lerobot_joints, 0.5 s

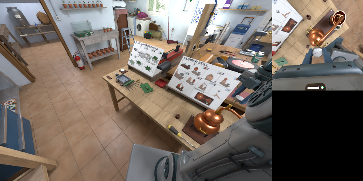R joints 7 1 -31 97 0 82 33, 370 -245 369, 0 0 -100, -95 -31 0, 32. Torso joints 455. Base. Camera 4 166 690, 70 15 -70, 21 -98 0
{"j1.pos": 7.3, "j2.pos": 0.8, "j3.pos": -31.5, "j4.pos": 97.4, "j5.pos": 0.4, "j6.pos": 81.8, "j7.pos": 33.1, "grip.pos": 29, "t1.pos": 455.2, "forward.pos": 0.0, "left.pos": 0.0, "turn_left.pos": 0.0}

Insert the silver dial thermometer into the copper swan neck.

{"j1.pos": 7.1, "j2.pos": 1.1, "j3.pos": -31.3, "j4.pos": 98.0, "j5.pos": 0.0, "j6.pos": 81.3, "j7.pos": 33.0, "grip.pos": 20, "t1.pos": 455.2, "forward.pos": 0.0, "left.pos": 0.0, "turn_left.pos": 0.0}
